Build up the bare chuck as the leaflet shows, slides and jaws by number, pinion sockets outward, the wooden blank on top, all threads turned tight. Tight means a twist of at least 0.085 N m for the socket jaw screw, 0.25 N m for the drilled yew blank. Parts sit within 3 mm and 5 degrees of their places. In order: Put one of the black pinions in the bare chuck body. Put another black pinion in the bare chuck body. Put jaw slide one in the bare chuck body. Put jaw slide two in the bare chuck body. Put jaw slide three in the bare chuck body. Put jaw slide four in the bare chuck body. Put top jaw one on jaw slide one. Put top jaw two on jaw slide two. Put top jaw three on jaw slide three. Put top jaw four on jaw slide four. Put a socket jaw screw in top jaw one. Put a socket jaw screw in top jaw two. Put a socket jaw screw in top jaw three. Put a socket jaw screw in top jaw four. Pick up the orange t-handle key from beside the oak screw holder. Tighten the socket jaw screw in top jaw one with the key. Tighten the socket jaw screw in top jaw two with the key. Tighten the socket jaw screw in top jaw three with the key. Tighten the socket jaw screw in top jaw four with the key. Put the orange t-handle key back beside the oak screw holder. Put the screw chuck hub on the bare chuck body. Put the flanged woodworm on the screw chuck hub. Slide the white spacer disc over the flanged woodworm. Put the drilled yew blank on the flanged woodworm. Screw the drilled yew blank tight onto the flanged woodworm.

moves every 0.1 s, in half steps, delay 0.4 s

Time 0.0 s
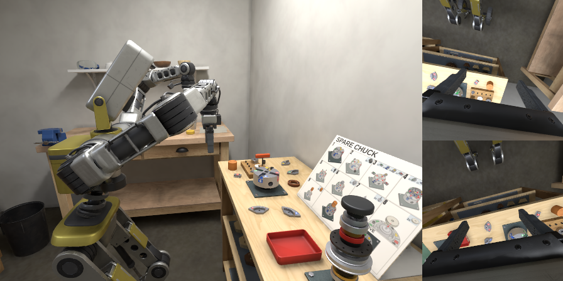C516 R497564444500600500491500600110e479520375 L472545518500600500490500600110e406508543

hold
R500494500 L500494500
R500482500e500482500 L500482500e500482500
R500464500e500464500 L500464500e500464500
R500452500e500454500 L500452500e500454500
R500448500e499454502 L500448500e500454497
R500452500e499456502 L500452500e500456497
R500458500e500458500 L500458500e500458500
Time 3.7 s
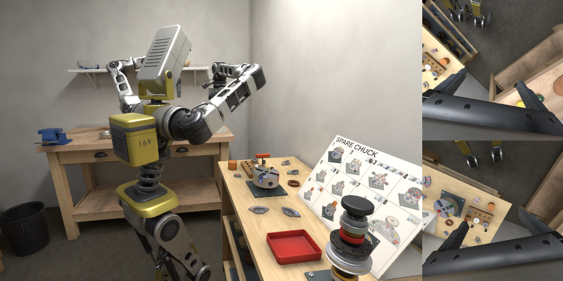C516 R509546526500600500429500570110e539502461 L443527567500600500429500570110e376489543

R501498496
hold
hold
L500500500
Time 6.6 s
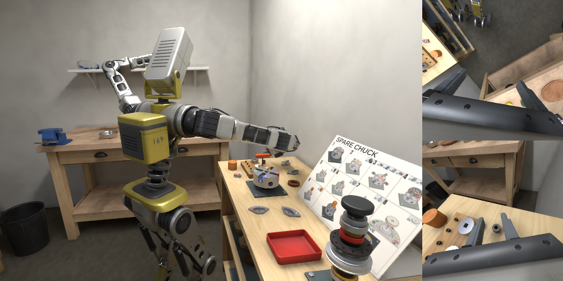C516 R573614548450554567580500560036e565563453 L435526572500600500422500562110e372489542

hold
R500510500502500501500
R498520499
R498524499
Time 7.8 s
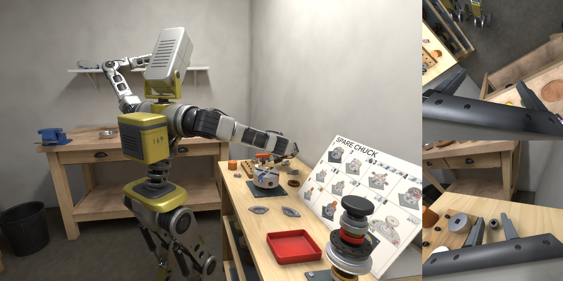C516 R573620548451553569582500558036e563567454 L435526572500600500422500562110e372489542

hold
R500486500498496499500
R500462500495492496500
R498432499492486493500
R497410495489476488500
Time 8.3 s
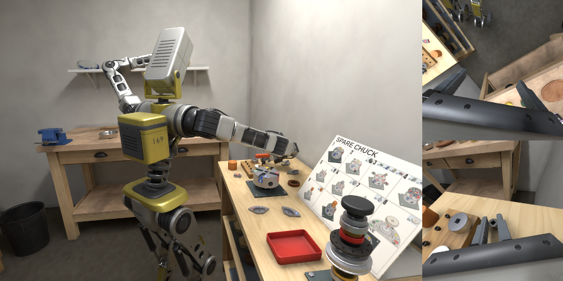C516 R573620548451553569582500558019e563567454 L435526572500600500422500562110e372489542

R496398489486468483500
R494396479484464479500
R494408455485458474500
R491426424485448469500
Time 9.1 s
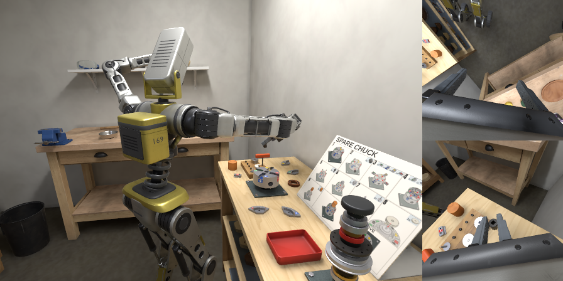C516 R572590541444572541555496583019e568544455 L435527572500600500422500562110e372489542

R491506376506442463500e503488392
R491504379510440464500e494494381
R489506377514440465500e483500375
R488502382520440467500
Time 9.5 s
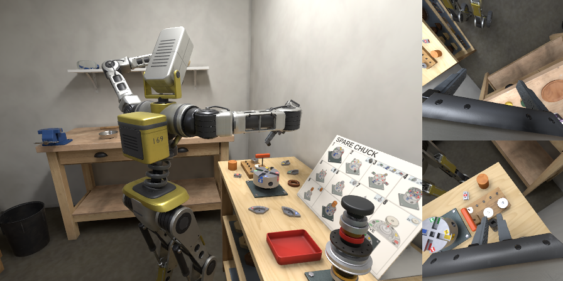C516 R570585520454587517519491598019e571538442 L435526572500600500422500562110e372489542

R487502383523438470500
R487502386526438472500
R486502388528438477500
R486504390531438479500
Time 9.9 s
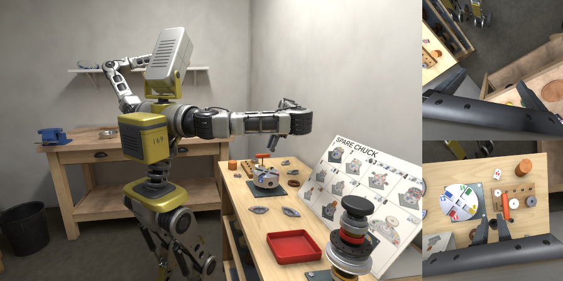C516 R569586494475596509474485595019e570536418 L435526572500600500422500562110e372489542

R484516399534438482500e381522384
R483534412536436486500e382524407
R488554437536438489500e404520436
R492572464532446493500e444516467
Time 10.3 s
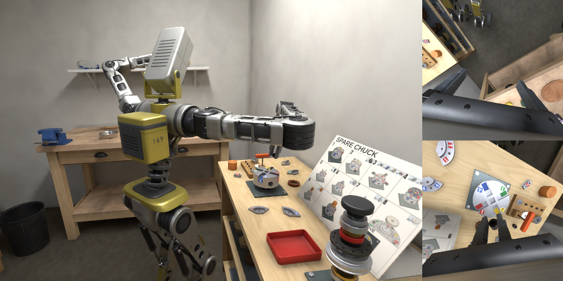C516 R566587467490597522428478566019e551540381 L435526572500600500422500562110e372489542

R495582485527454497500e484516494
R495584496523460498500
R496574505517468499500
R497558510511480499500
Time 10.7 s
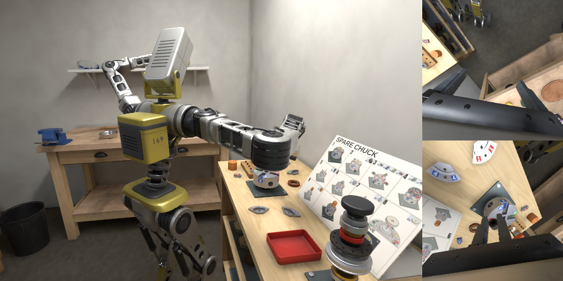C516 R563593451486591540407474527019e533543368 L435526572500600500422500562110e372489542

R498534511506490500500
R498514506503496500500
hold
hold
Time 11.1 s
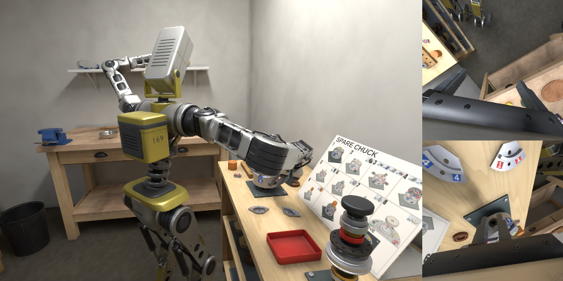C516 R562610450474583549404473494019e533545368 L435526572500600500422500562110e372488542

hold
R503500505498498499500
R502500513497498497500
R501500517
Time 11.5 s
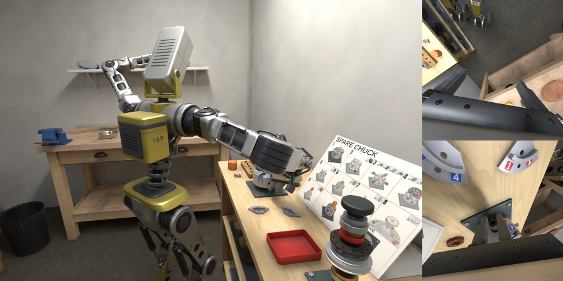C516 R562615451472582550404474489019e536546370 L435526572500600500422500562110e372488542

R500498518
R500498513
hold
hold
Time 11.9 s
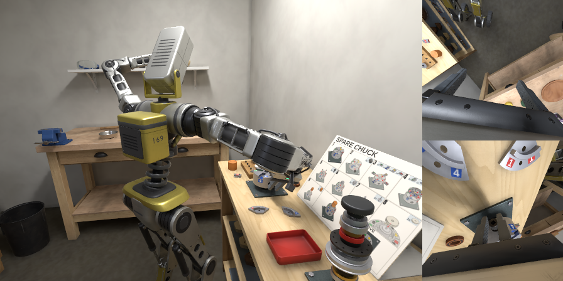C516 R562615454472583549404475488019e538545371 L435526572500600500422500562110e372488542

R500500500
hold
R499500507
R500500513
R500500513
R499500510
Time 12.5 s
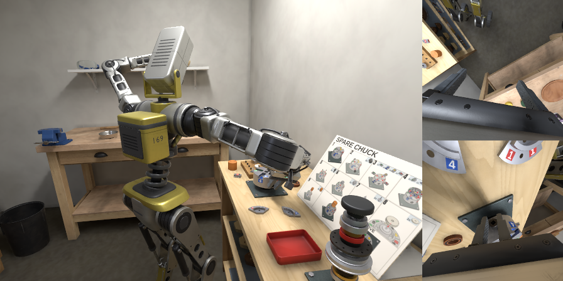C516 R562615455472583549404475488019e539545372 L435526572500600500422500562110e372488542

R500500506500500500500
R499500504500498500510
R500500503500498500508
R502500504
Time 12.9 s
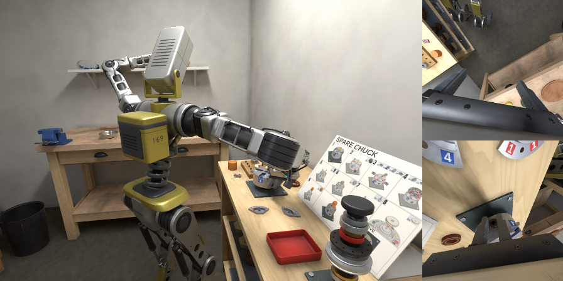C516 R562615457472583549404474488019e541545373 L435526572500600500422500562110e372488542

hold
R500500503
R502500491
R504500480
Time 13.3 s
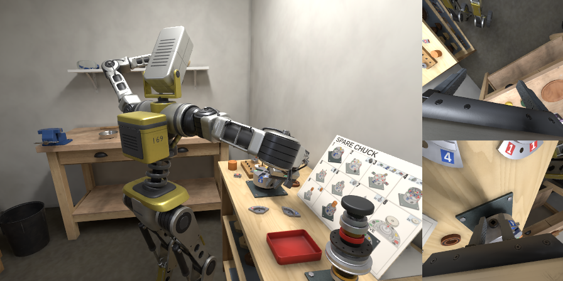C516 R561615457472583548404474488027e541544373 L435526572500600500422500562110e372488542

R501502480
R501500490
hold
R500500500
R500500500500500500473
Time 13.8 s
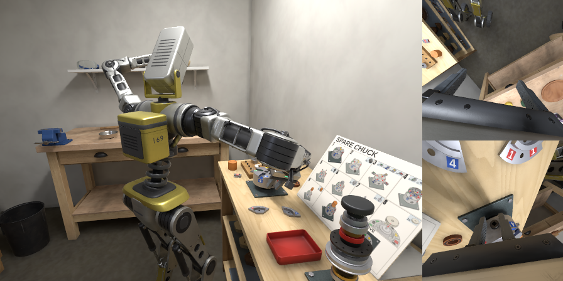C516 R562615455472583548404474488027e540545372 L435526572500600500422500562110e372488542

hold
R500500500
hold
R499500502
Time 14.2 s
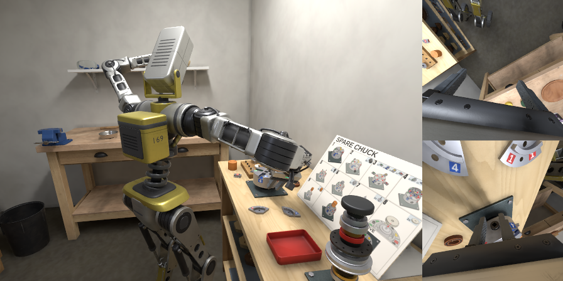C516 R562615454472583548404474488027e539545372 L435526572500600500422500562110e372488542

R499500507e503508503
R498500511
R498500514
R498500514
R499502510
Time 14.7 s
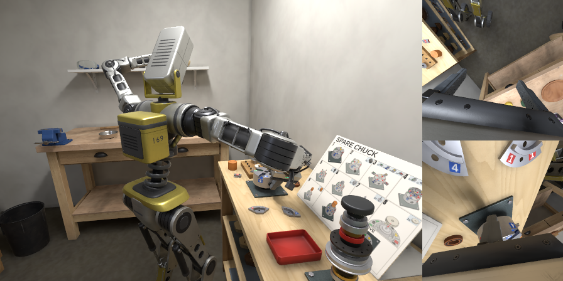C516 R562615454472583548404474488000e539545372 L435526572500600500422500562110e372489542

hold
hold
hold
R501500496
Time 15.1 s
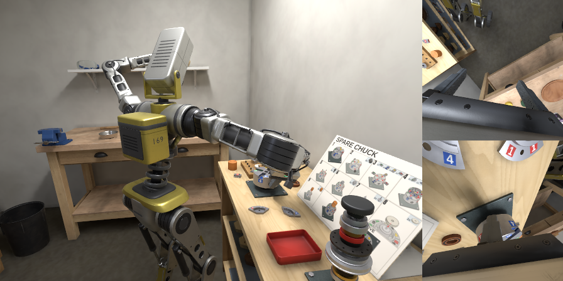C516 R562615457472583548404474488000e541545373 L435526572500600500422500562110e372489542

R502496489
R500476487
R501452493
R500424500
R499410502
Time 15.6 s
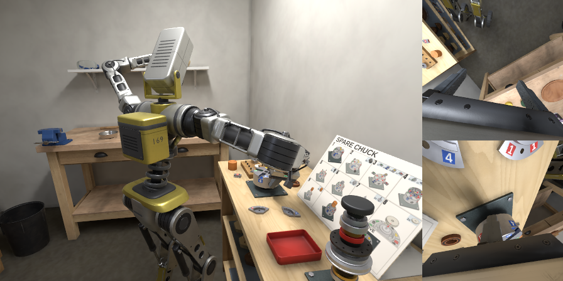C516 R562615457472583548404474488000e541545373 L435526572500600500422500562110e372489542

R500420500
R500442500e496510499
R500470500e499510502
Re498502499
